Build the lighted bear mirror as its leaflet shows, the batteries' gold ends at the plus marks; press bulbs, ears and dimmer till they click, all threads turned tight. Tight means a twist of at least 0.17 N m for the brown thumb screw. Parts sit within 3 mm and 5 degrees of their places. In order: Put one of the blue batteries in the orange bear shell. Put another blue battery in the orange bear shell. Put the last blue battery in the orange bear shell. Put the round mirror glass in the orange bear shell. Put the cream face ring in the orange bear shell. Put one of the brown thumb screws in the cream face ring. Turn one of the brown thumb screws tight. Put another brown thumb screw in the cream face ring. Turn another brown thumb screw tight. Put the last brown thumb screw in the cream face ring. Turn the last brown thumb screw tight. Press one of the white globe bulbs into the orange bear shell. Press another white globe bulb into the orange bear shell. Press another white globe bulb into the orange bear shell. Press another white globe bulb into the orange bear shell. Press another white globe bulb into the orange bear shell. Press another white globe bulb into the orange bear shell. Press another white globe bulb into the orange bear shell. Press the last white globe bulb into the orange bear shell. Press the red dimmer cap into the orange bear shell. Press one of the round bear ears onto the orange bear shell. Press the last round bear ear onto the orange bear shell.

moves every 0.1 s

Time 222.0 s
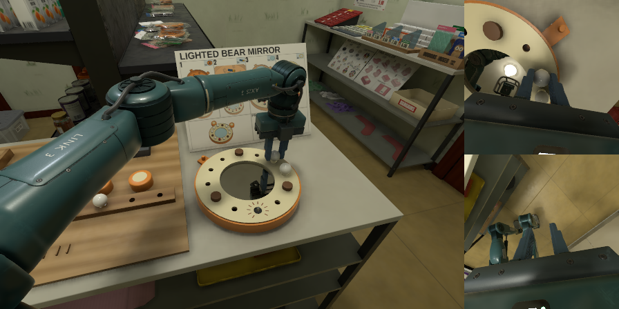C539 R597575274500600500594500465030e634531209 L529598368500600500597500522028e468541325 E517539

L501508499
L501512499
L501514498
L501515498
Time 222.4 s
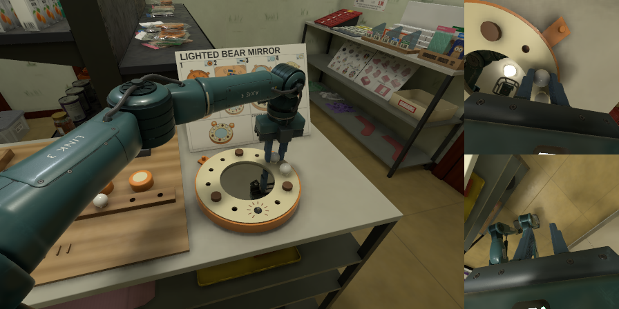C539 R597575274500600500594500465030e634531210 L529599369500600501597500522028e468542326 E517539

L501513498
L501505498
L501497498
L501496498
